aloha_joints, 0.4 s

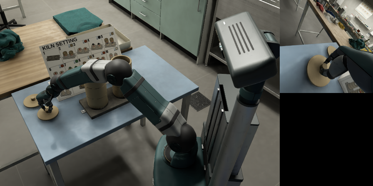R joints 22 44 80 19 0, 706 -250 31, 0 0 -100, 92 -38 0, 6, tips 16 31 124, 16 62 125, 6 43 70. Torso joints 475. Base. Camera 156 680 1006, 7 -75 -66, -100 -9 0
[0.392, 0.770, 1.393, 0.329, -0.001, 0.07, 0.016, 0.031, 0.124, 0.016, 0.062, 0.125, 0.006, 0.043, 0.070, 0.475, 0.000, 0.000, 0.000]

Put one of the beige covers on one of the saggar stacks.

[0.392, 0.753, 1.389, 0.350, -0.001, 0.00, 0.017, 0.048, 0.119, 0.018, 0.046, 0.119, 0.006, 0.043, 0.066, 0.475, 0.000, 0.000, 0.000]
